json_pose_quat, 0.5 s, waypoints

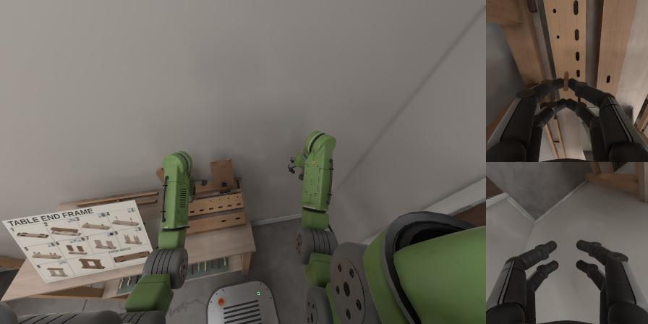R 531 -358 1067, 32 -12 -94, 55 83 8, 29, tips 18 -23 147, 18 22 146, -18 23 146, -18 -23 147. L 525 168 992, 8 10 -99, -99 12 -6, 2, tips 18 7 147, 18 -11 147, -18 -6 145, -18 5 146. Base. Camera 111 -14 1665, 65 -11 -75, -17 -98 0
{"right": {"position": [0.531, -0.358, 1.067], "rotation": [0.172, 0.290, 0.942, -0.010], "gripper": 0.029, "thumb": [0.018, -0.023, 0.147], "index": [0.018, 0.022, 0.146], "middle": [-0.018, 0.023, 0.146], "ring": [-0.018, -0.023, 0.147]}, "left": {"position": [0.525, 0.168, 0.992], "rotation": [0.061, -0.663, 0.746, 0.011], "gripper": 0.002, "thumb": [0.018, 0.007, 0.147], "index": [0.018, -0.011, 0.147], "middle": [-0.018, -0.006, 0.145], "ring": [-0.018, 0.005, 0.146]}, "base": [0.000, 0.000, 0.000]}

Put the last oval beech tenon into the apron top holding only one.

{"right": {"position": [0.531, -0.357, 1.068], "gripper": 0.030, "thumb": [0.019, -0.024, 0.146]}, "left": {"position": [0.573, 0.210, 1.122], "rotation": [0.209, -0.663, 0.718, 0.033], "gripper": 0.001, "thumb": [0.018, -0.008, 0.140], "index": [0.018, 0.010, 0.137], "middle": [-0.018, 0.011, 0.137], "ring": [-0.018, -0.012, 0.136]}}
